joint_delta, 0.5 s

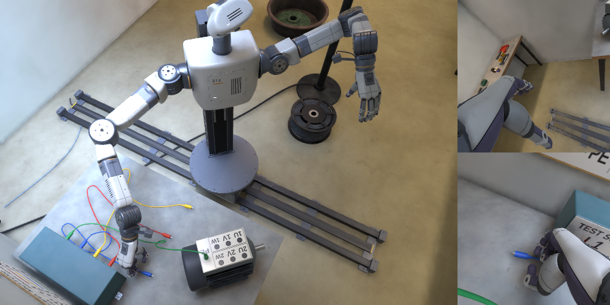R joints 84 59 -103 70 -116 37 -102, 694 -479 28, 24 27 -93, 75 -66 0, 10, tips 17 29 106, 17 65 108, 6 44 74, -10 40 66, -21 39 60. L joints 13 109 20 112 105 -79 27, 429 401 388, 0 0 -100, -100 0 0, 96, tips 15 12 123, 21 -106 124, 4 -106 125, -13 -107 122, -28 -104 102. Torso joints 632. Base. Camera 1047 -225 1289, -51 13 -85, 25 97 -1

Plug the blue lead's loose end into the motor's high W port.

R490475502462523486473500t500500500i500500500m500500499r500500499l500500500 L499500500500500501500500
